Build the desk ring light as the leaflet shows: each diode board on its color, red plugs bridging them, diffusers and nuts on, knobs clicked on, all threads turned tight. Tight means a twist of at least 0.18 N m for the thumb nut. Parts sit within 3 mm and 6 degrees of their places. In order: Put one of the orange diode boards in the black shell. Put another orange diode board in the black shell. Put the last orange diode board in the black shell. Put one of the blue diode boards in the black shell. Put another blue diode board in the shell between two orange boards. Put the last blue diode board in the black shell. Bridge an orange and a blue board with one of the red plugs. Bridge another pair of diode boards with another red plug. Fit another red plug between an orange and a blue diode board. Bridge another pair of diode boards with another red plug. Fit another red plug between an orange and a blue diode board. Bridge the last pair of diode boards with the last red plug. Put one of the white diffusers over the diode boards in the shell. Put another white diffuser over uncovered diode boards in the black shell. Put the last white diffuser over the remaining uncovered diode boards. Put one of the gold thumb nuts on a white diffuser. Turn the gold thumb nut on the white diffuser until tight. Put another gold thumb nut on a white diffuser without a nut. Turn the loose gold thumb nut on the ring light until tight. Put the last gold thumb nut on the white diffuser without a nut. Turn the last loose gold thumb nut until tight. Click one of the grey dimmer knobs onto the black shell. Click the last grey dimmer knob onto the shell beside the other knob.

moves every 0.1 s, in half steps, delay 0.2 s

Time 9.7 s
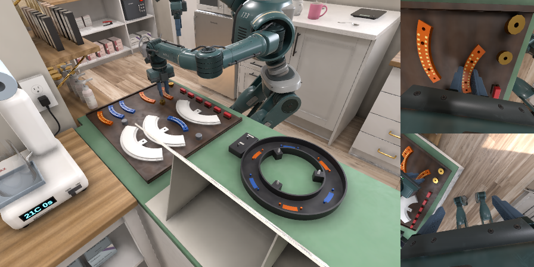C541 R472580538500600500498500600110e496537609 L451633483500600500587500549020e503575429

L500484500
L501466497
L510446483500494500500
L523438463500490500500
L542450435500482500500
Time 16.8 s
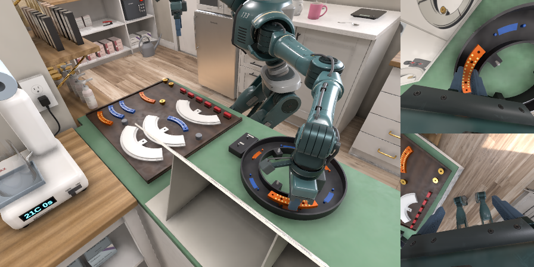C541 R472580538500600500498500600110e496537609 L552631333500600500528500596020e584576401

L500514500
L500512500
L501512502
L500508500
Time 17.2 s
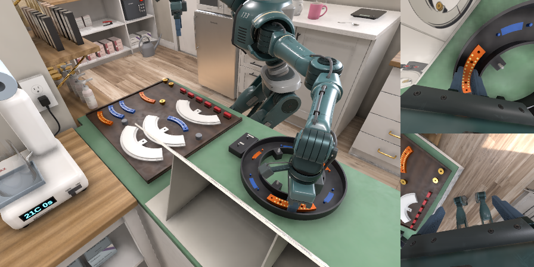C541 R472580538500600500498500600110e496537609 L552634333500600500528500596020e584576401

L500504500
hold
hold
L500500500
hold
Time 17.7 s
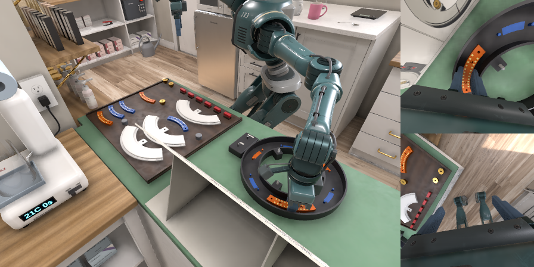C541 R472580538500600500498500600110e496537609 L552634333500600500528500596020e583576401

hold
hold
L500502500500500500510
L500502500500500500505
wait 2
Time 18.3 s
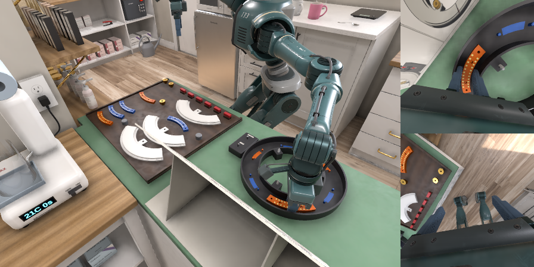C541 R472580538500600500498500600110e496537609 L552635333500600500528500596028e584576401

hold
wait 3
L500486500
L500470500
L495448506
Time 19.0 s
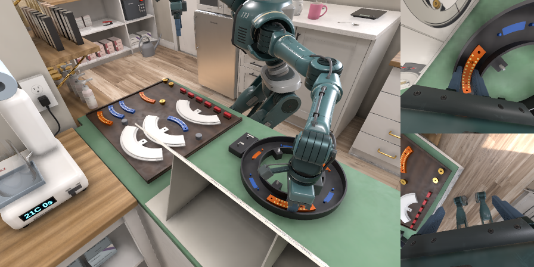C541 R472580538500600500498500600110e496537609 L552634333500600500528500596025e584576401

L485436517
L460448544500504500500
L436472573500508500500
L422490592500512500500
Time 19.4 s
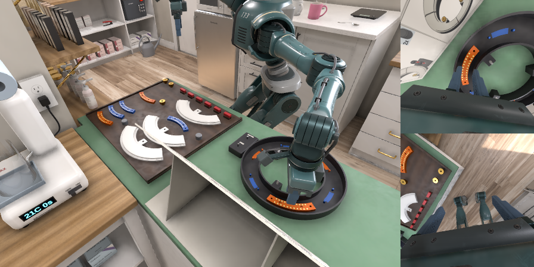C541 R472580538500600500498500600110e496537609 L548622337500600500529500596025e587574402

L419498597501512502505
L415502599503510501500
L415502599503510501500e490506500
L414502600503512501500e479508495
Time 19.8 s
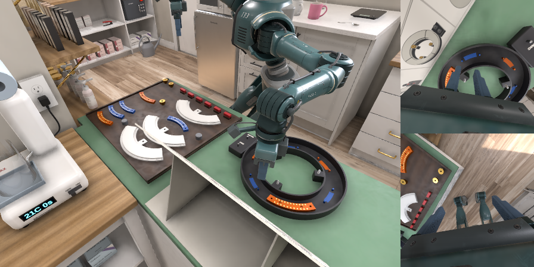C541 R472580538500600500498500600110e496537609 L532621357500600499536501593030e591574403

L417502598503512501500
L415500599503512501500
L419502597503510501500
L419500597501510502500
